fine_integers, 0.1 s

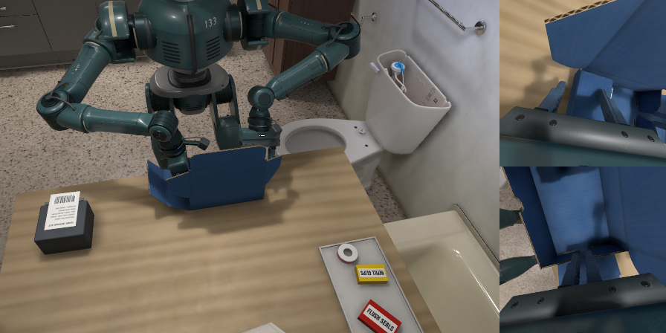R 459 -78 71, 2 19 -98, 100 -2 2, 12. L 488 128 90, 51 -12 -85, -1 -99 13, 63. Base. Camera 1167 -98 924, -63 19 -75, 24 97 4
45946,-7784,7142,-21544,-21103,-2248,1232,48808,12823,9007,29086,294,7995,6321,0,0,0

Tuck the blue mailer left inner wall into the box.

45830,-7905,6254,-21545,-21087,-2043,1506,48568,12471,6841,30331,-231,7359,6356,0,-5,-2
